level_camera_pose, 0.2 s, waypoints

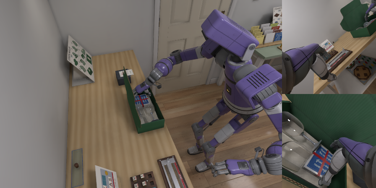R -21 946 900, -4 99 10, -96 -1 -28, 96, tips 15 -19 119, 21 113 120, 4 113 122, -12 114 117. L 363 876 334, -42 91 2, 91 42 -4, 65, tips 15 -7 124, 21 -87 125, 4 -87 126, -13 -88 122. Base. Camera 1820, -2 71 70, 100 2 0
R495736475496599510404499472096t500500500i500500500m500500500r500500500 L591719334458591502591542496065t500500500i500500500m500500500r500500500 B500500500

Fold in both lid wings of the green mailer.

R495729475496599510404499472096
